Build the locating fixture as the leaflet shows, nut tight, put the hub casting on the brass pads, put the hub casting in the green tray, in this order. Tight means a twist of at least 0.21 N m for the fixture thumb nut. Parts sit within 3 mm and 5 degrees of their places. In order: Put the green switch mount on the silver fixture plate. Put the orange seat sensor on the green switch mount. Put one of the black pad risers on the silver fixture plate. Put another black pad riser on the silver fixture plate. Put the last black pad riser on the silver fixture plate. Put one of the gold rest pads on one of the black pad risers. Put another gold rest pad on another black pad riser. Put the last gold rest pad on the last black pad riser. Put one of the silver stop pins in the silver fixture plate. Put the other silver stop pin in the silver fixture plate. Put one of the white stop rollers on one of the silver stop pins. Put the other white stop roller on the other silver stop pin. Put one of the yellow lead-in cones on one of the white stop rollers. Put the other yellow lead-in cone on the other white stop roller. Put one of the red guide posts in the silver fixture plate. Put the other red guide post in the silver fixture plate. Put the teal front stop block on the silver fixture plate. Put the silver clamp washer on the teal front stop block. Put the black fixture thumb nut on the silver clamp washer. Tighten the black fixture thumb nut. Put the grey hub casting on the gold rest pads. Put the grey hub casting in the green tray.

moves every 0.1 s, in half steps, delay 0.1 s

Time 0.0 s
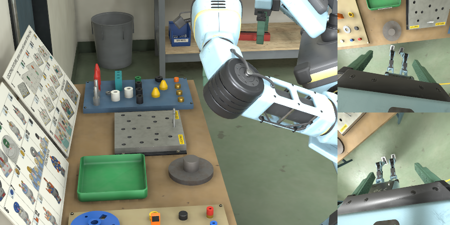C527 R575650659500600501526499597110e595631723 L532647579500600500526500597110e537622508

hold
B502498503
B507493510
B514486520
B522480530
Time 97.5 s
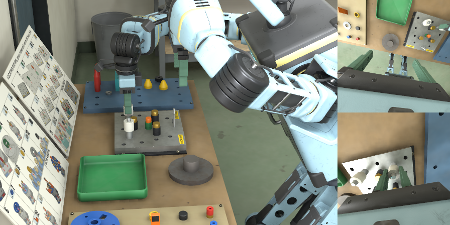C527 R472704642500600501491499600029e506653710 L512647580500600500492500600110e540622515

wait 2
R500502500
R500502500500500500514
R500500500500500500512
R500500500
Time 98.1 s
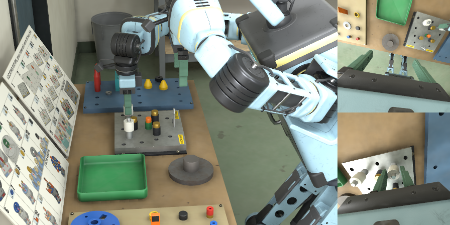C527 R472704642500600501491499600041e506653710 L512647580500600500492500600110e540622515

hold
R500496500
R500482500
R501464503
R504456508
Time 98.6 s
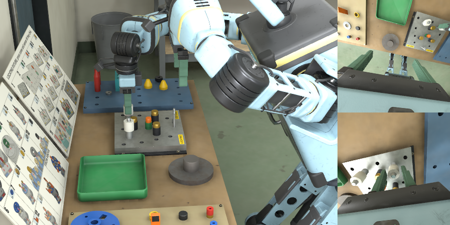C527 R472702642500600501491499600041e506652710 L512647580500600500492500600110e540622515

R510460521
R521476548
R530492574
R537504588
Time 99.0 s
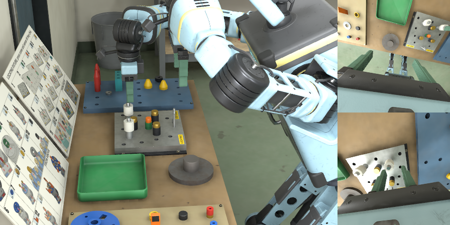C527 R474695647499600501491499600041e508648715 L512647580500600500492500600110e540622515

R541510593
R542514594e548506589
R541514593e555504586
R541512593e562506583
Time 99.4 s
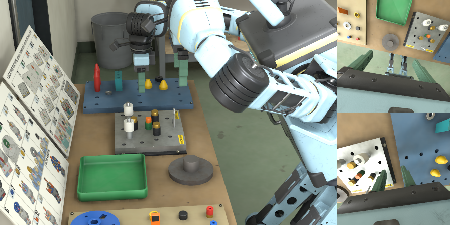C527 R483696667499600500491499600041e516650735 L512647580500600500492500600110e540622515

R541512593
R542514594
R541514593
R538516586
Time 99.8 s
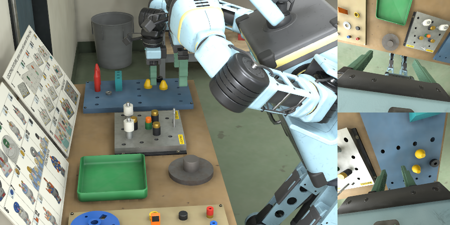C527 R492699687499600500491500600041e531652752 L512647580500600500492500600110e540622515

R533518576
R522520553
R512520532
R505514513
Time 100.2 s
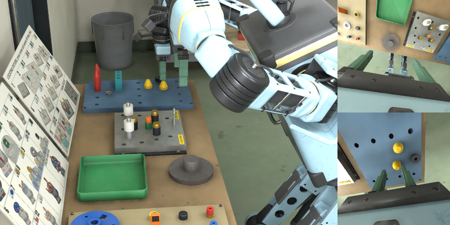C527 R499703703500600500491500600041e546655763 L512647580500600500492500600110e540622515

R501504503500502500500
hold
hold
hold
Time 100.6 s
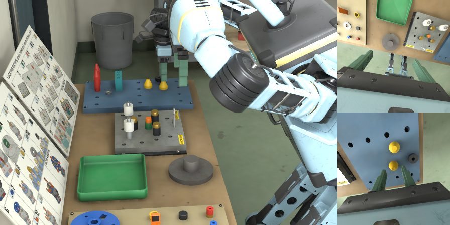C527 R499704705500600500492500600041e548655764 L512647580500600500492500600110e540622515

R498516499501500498500
R498532499
R498540499
R500538500
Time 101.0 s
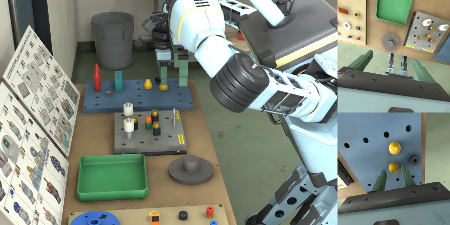C527 R499709705501600501492499600041e547656764 L512647580500600500492500600110e540622515

R500528500
R500516500
hold
hold
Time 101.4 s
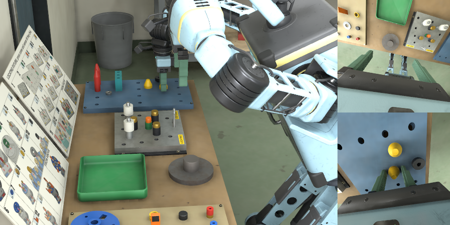C527 R499714705501600501492499600041e547658764 L512647580500600500492500600110e540622515

R500500500500500500460
hold
hold
hold
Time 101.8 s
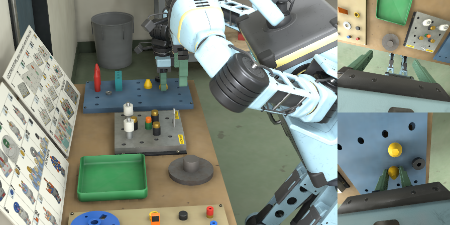C527 R499714705501600501492499600029e547658764 L512647580500600500492500600110e540622515

R501498498
R498484492
R493470478e479484488
R485466451
R479468425
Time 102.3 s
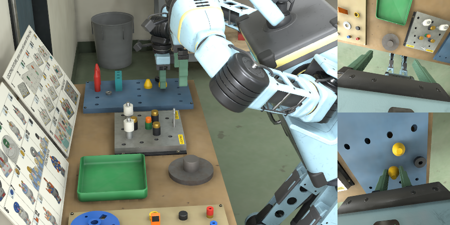C527 R498710701500600501492499600029e545657763 L512647580500600500492500600110e540622515

R475474408
R472476403
R473478402e426488430
R473478402499498502500e433484425
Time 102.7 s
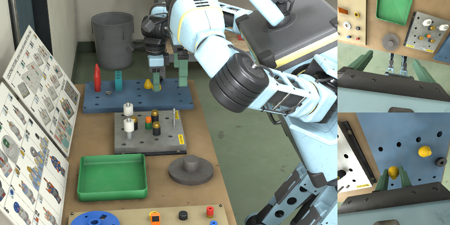C527 R492704682501600501492499600029e529655751 L511647580500600500492500600110e540622515

R473478402e437484418
R470478402e444482416
R472482403498500499500
R472478403
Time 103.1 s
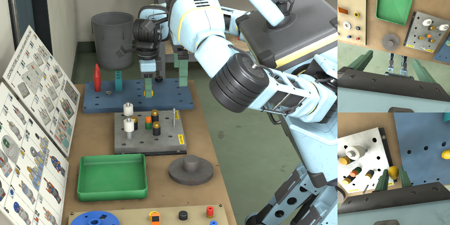C527 R486700660500600501491499600029e515651733 L512647580500600500492500600110e540622515

R473478402500500500500
R473478402
R473480402
R472484403
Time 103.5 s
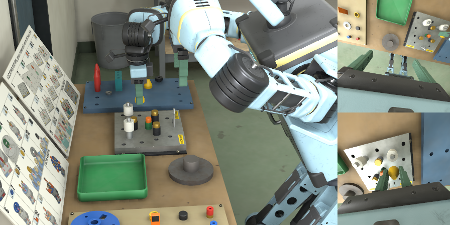C527 R480695639501600501491499600029e507649712 L512647580500600500492500600110e540622515

R474488407
R475492415
R481502439
R489512466
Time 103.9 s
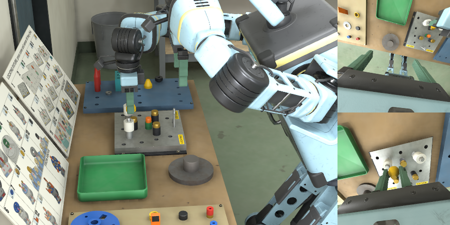C527 R475693619501600501491499600029e504647690 L512647580500600500492500600110e540622515

R493512488
hold
hold
R500500500
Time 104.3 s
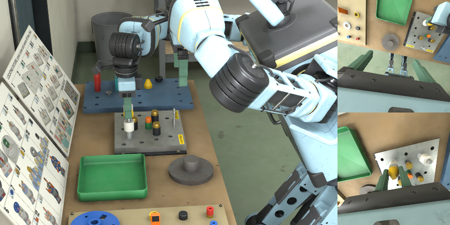C527 R473694616501600501491499600029e504647685 L512647580500600500492500600110e540622515

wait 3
R500502500
R501506498
R501510498
R501510498
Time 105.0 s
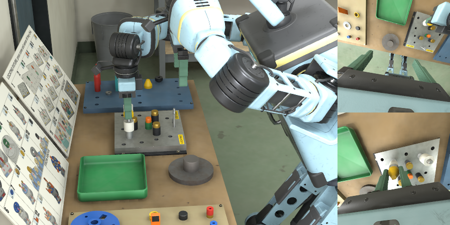C527 R474695616501600501491499600029e504648685 L512647580500600500492500600110e540622515

R500510500
R500510500
R500510500
R500510500
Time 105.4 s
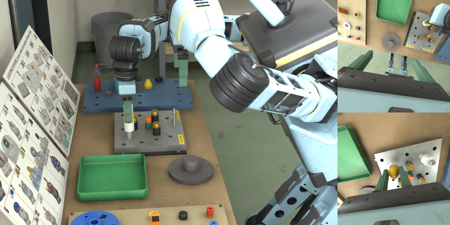C527 R474697616501600501491499600029e504649685 L512647580500600500492500600110e540622515

R500510500
R500510500
hold
R501508498
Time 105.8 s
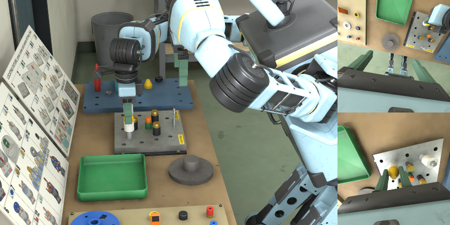C527 R474699616500600501491499600029e504650686 L512647580500600500492500600110e540622515

hold
hold
R501506498
R501502498501500498515
R501502498501500498511
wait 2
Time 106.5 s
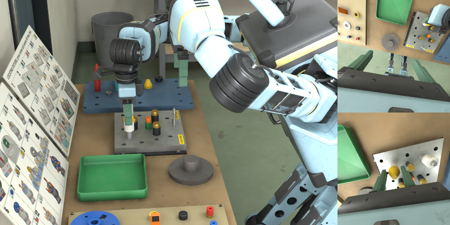C527 R474699616501600502491498600041e504650685 L512647580500600500492500600110e540622515

R499496502
R500480500
R502462501
R502452508
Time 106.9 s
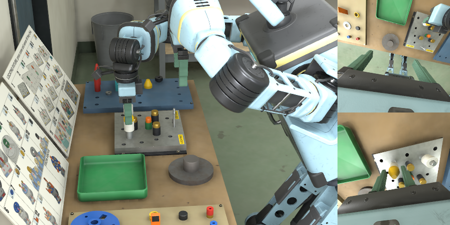C527 R474697616501600502491499600040e504649685 L512647580500600500492500600110e540622515

R503456521
R506472548
R509494576
R512508596e507502597
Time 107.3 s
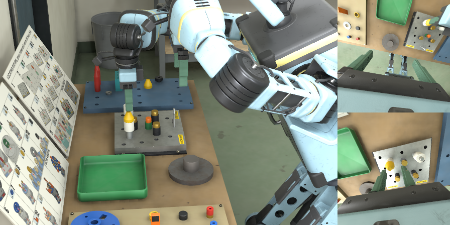C527 R474689621501600501491499600040e504645690 L512647580500600500492500600110e540622515

R513514601
R514516604500500500500
R512516603500500500503
R512516603
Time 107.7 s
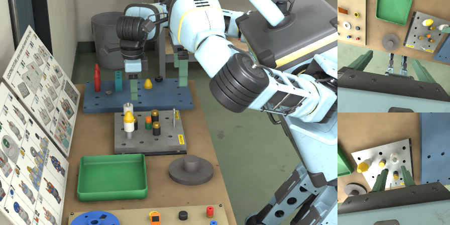C527 R477691643500600501491499600040e507646712 L512647580500600500492500600110e540622515

R513516601500500500500
R515516602
R515516602e551506585
R512516603
